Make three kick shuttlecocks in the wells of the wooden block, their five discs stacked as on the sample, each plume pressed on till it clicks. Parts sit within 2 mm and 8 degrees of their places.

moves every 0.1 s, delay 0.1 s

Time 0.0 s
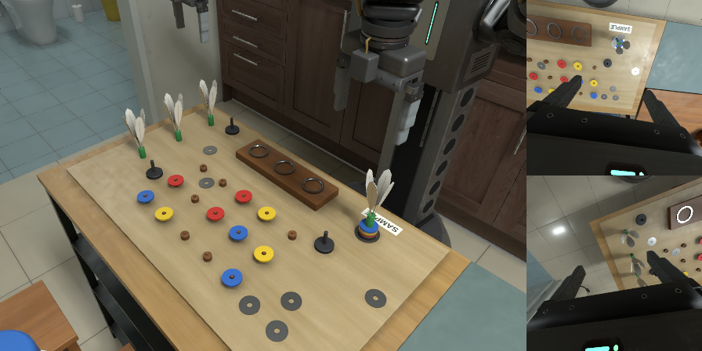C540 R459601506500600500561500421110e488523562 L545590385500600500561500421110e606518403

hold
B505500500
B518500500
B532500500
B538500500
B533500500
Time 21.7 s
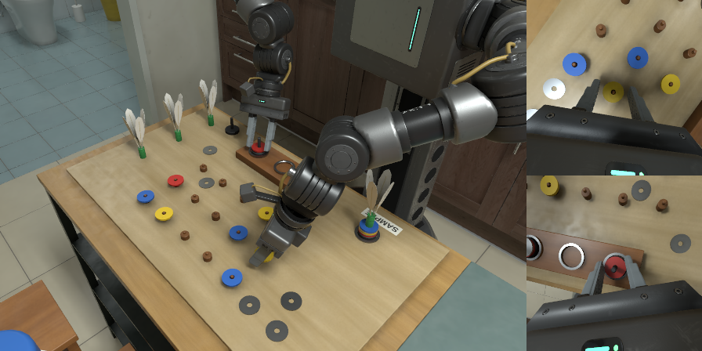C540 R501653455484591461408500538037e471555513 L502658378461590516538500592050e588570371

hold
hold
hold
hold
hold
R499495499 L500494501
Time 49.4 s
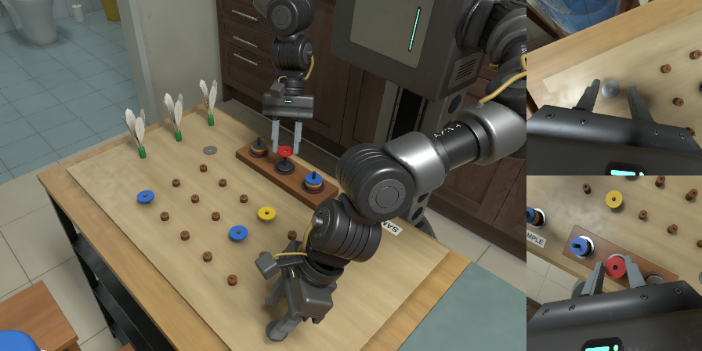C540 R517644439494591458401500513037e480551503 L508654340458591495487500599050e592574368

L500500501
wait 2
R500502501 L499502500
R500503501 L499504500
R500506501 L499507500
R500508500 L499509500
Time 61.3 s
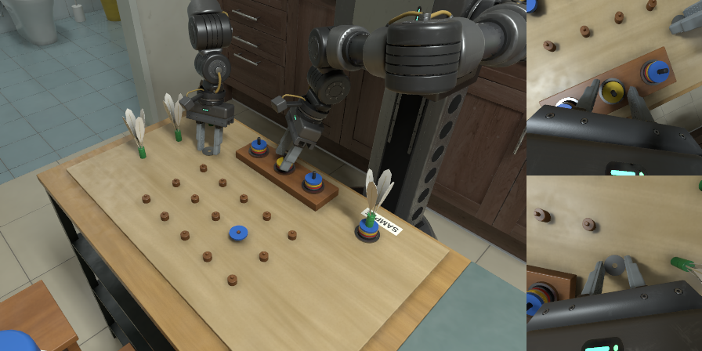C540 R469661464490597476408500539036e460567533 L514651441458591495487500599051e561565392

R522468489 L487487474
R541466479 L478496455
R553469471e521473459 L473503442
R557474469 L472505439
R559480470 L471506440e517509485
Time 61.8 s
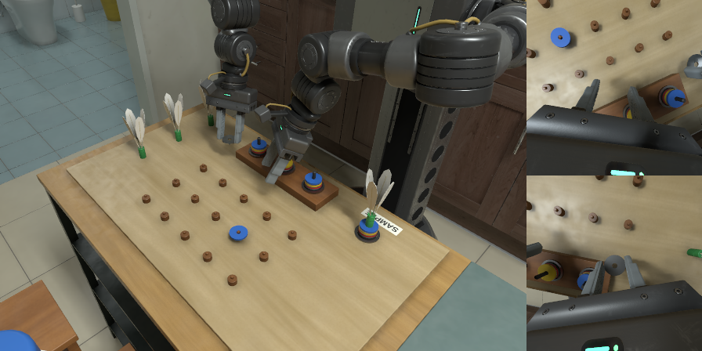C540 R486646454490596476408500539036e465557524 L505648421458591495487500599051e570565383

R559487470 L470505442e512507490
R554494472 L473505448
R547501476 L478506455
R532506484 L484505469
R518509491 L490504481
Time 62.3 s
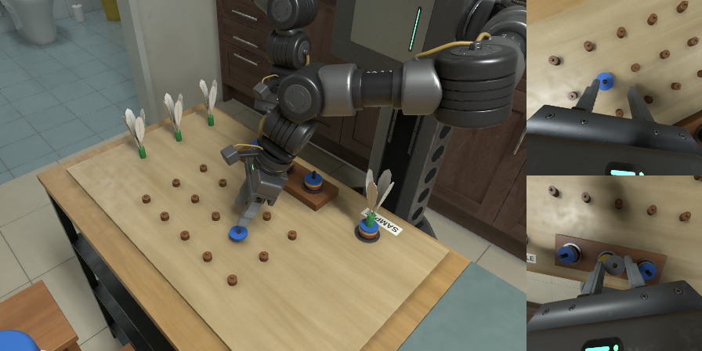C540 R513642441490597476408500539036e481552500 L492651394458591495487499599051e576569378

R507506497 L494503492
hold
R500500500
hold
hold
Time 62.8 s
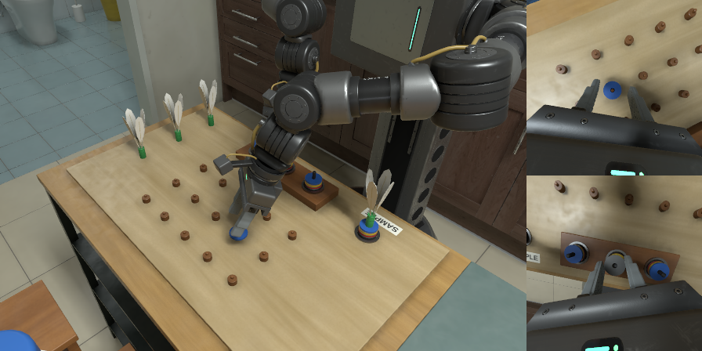C540 R516644439490596476408500539036e484554496 L490652391458591495487500599051e575571378

R500500502 L500501501
R500501503 L499504501
R501504502 L499507501
R501507501 L500508500
R500511500 L500509500
R500513500 L500509499
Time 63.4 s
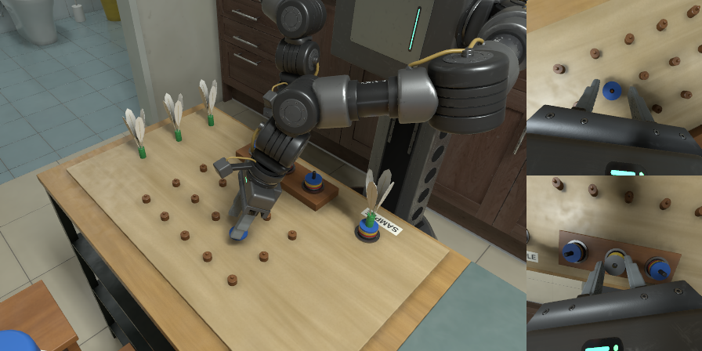C540 R517646440490596476408500538036e484555496 L489654391458591495487500599051e575572379

R500512500 L500508500
R500508500 L500507500
R500505500 L500505500
R500503500500500501514 L500503500500500500482
hold
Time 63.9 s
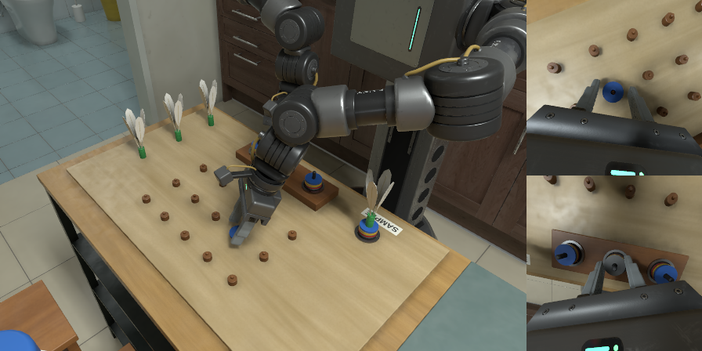C540 R517651440490597476408500538036e483559495 L489658391458591495487500599051e574575379

R500500500500500500500
L501500500
R500499501 L501499501
R500491501 L501490503
R497481504500499500500 L504481508
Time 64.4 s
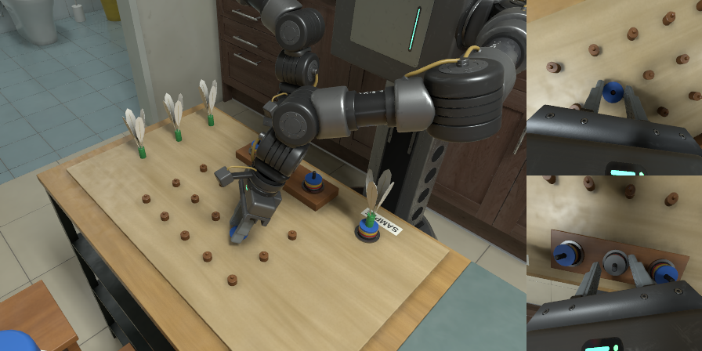C540 R516651440490596476408500538050e484559495 L490658391458591495487500599037e574575378

R487475517499495501500e485479525 L514478526
R475475532497490501488e473478544 L523480546
R466482543494484501500 L527483558
R463491547493478501500 L529486561e490483510
R467501542492476501500 L530487561e485481515
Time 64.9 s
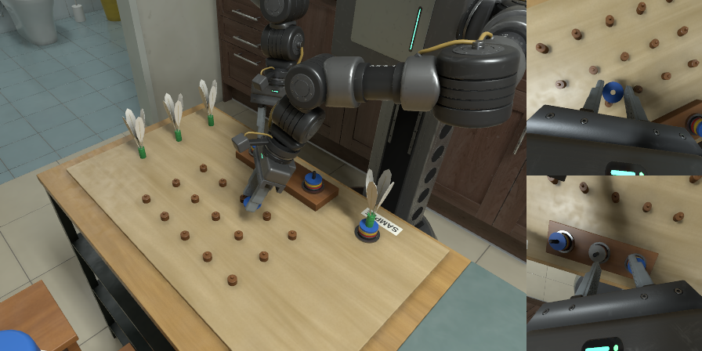C540 R508640451492595470403500526049e473551512 L498649407457590494487500599037e575568378

R474507533492477501500 L530488559e480481520
R483510523494481500500 L527490553
R490509514496486500500 L523493545
R495505506498492500500 L517498532
L511502520
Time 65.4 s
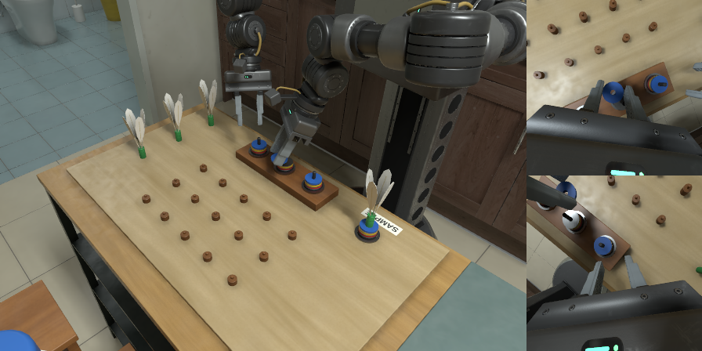C540 R495644467505591458401500488038e459561545 L513643437458590495487500599037e564559390

L505503509
R501500499
hold
hold
R500500500 L500501500
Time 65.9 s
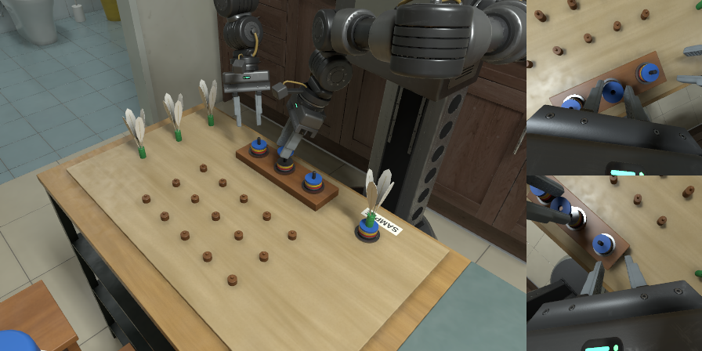C540 R495644467505590458401500487038e459561545 L515644441458591495487500599037e563559392

L500503499
L500506499
L500508500
L500508501
L500507500
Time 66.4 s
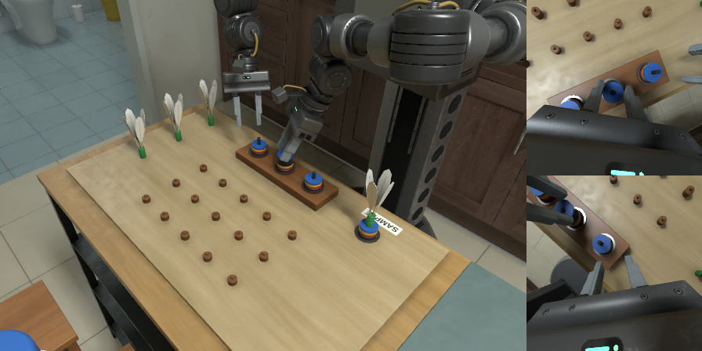C540 R495644467505591458401500487038e459561545 L515646441458591495487500599037e562561391

L500507500
L500507500
L500506500
L500503500500500500513
L500501500
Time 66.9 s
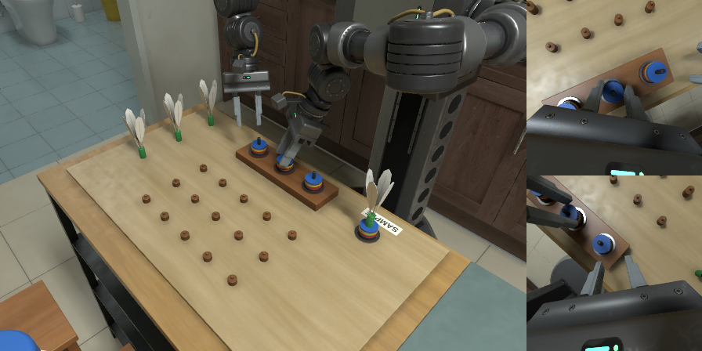C540 R495644467505591458401500487038e459561545 L514650441458591495487500599037e562564391

hold
hold
R501500501 L500498500
R506501509498500499500 L500490498
R510502519496500499500 L499482493
R510504537494500499500 L494483474
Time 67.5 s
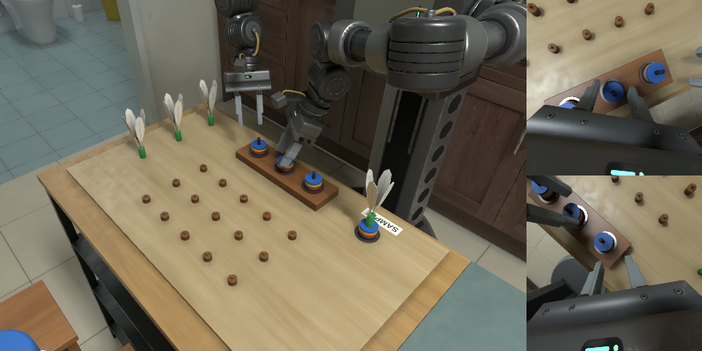C540 R496644469506590456401500487038e459562546 L514647440458591495487500599050e562563391

R505506551492500499500 L489490453500500500520e532497472
R491508556491500499500 L489496439
R475509554491500499500 L492498435
R462510550491500498500e529527604 L498499434
R454510545491500498500e537520590 L503498435e525505485
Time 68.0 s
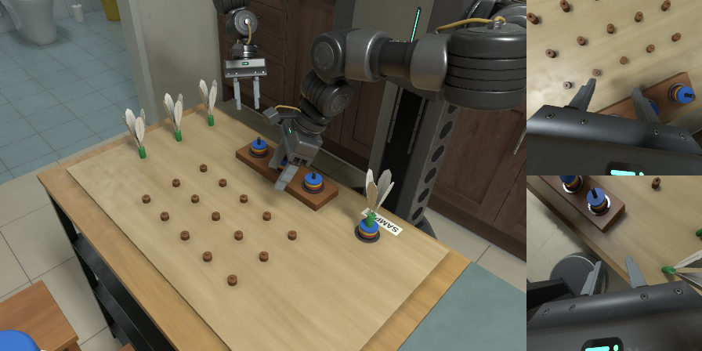C540 R491648495507582444401500487038e460574583 L510644413458591495487500599069e578562378

R449510539490500499500 L509498435e541505478
R449510531490500500500 L513498436e544506479
R460514511491500499500 L516500444e538506484
R472517491492500499500 L515499453
R486516482493500499500 L511502468
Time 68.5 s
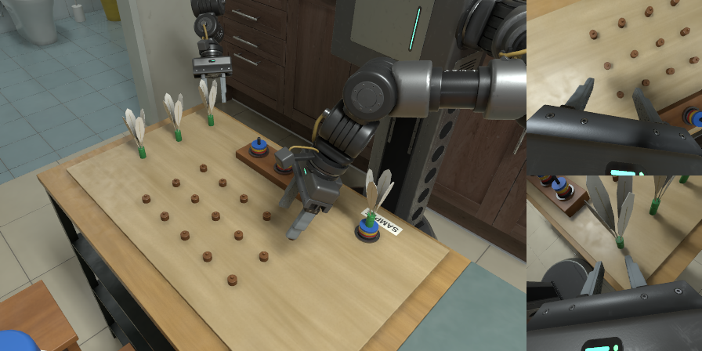C540 R468654508509571430401500487038e475582615 L516643382458591495487500599070e599565367

R496511484495500500500 L507504480
R501504491497500500500 L504502492
L502500498
hold
hold
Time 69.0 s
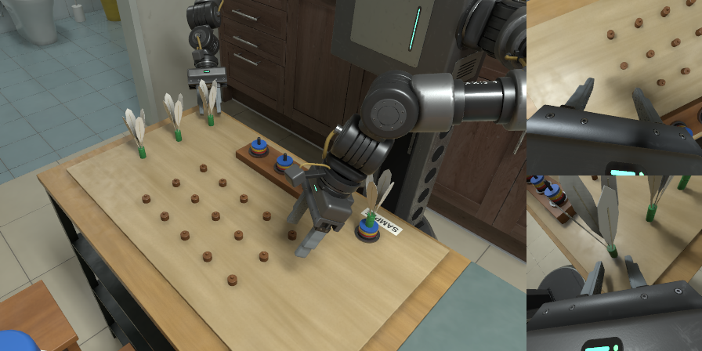C540 R466657503510567426401500487038e472585611 L518644374458591495487500599070e606566364

hold
R502502489 L500500500
R503504479
R503505480
R501503487
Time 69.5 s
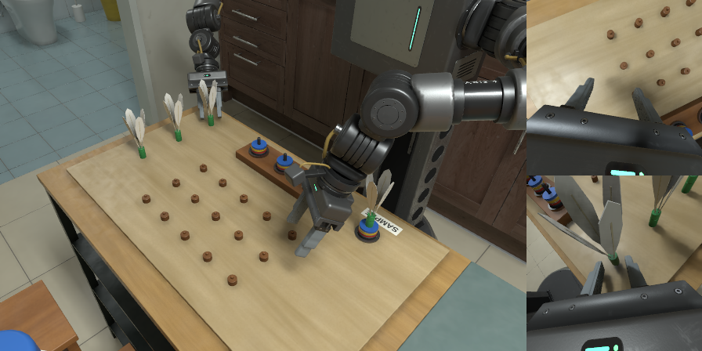C540 R467659497510567426401500487038e469586605 L518644374458591495487500599070e605566364

R501501493
R501500496500500500462
hold
hold
hold
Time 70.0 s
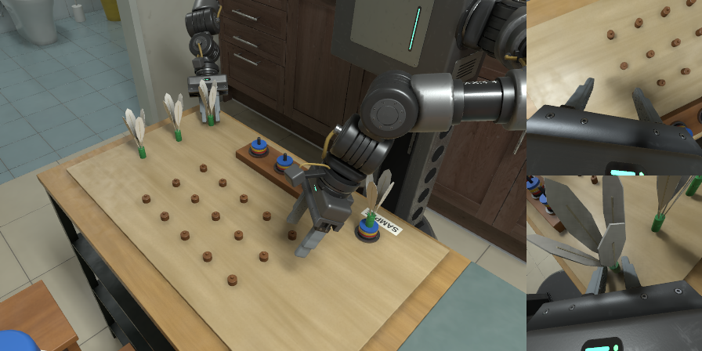C540 R467659495510567426401500487020e468587603 L518644374458591495487500599070e605566364

R500500500
hold
R501498500
R502489499
R507479495
R524474482e494490491
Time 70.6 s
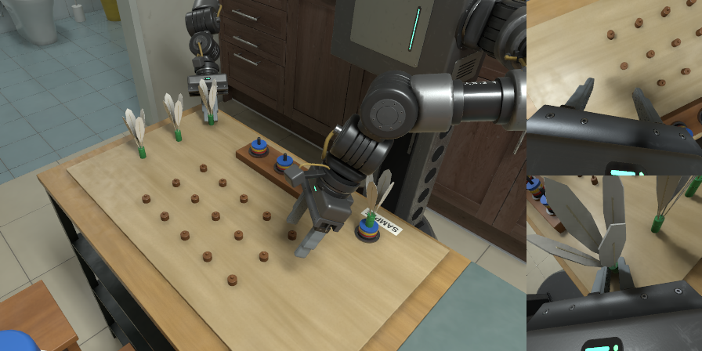C540 R467658495510567426401500487015e468586603 L518644374458591495487500599070e605566364

R541476469e486490474
R549479460
R551481456
R550483454
R550485453e483489424
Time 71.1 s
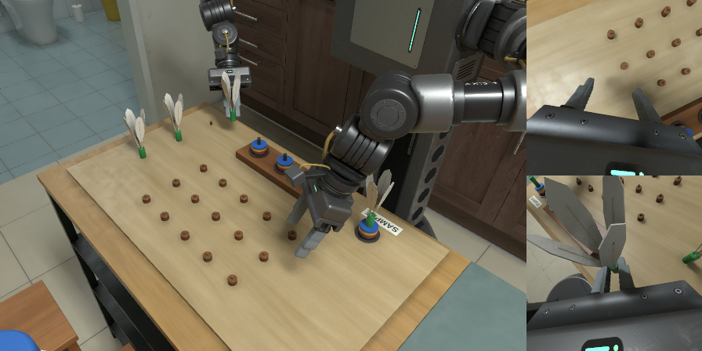C540 R489645477510567426401500487015e459582581 L518644374458591495487500599070e605567364

R548487450e489486415
R546489448e497484410
R543492447e506483409
R542493446
R540496444
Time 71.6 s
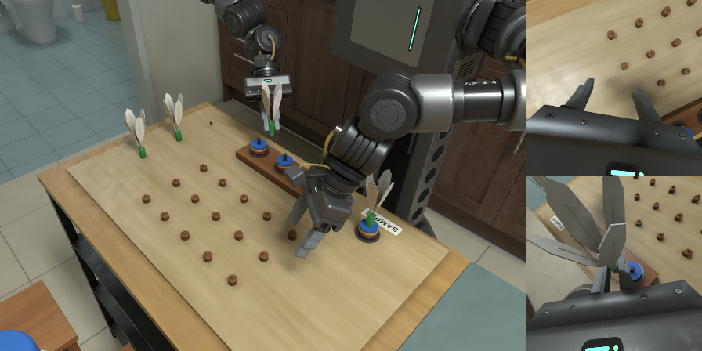C540 R514640450510567426401500487015e459573535 L518644374458591495487500599070e605566364

R538498443
R533500448e530494435
R527502456
R517505469
R509507482
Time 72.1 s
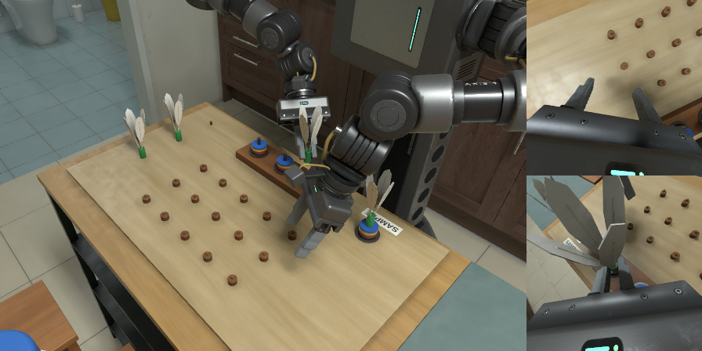C540 R530639425510567426401500487015e471571508 L518644374458591495487500599070e605567364

R503505493
hold
hold
R500500501
hold
R500501502
